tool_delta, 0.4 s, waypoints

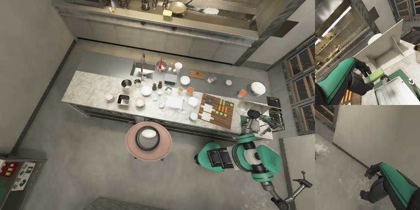R 1691 1648 -250, 0 100 0, 98 0 -20, 43, tips 15 18 124, 24 76 125, 6 76 125, -10 41 66, -21 39 60. L 1513 1650 480, 4 98 19, -16 19 -97, 21, tips 16 -28 124, 24 -64 126, 6 -64 125, -10 -43 56, -22 -41 51. Base. Camera 1925, 5 93 37, 100 -5 0

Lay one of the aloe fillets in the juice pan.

R500507504501500500501t500500500i500500500m500500500r500500500l500500500 L507501501500499500486t501487497i498506498m500506498r500500500l500500500 B501500500
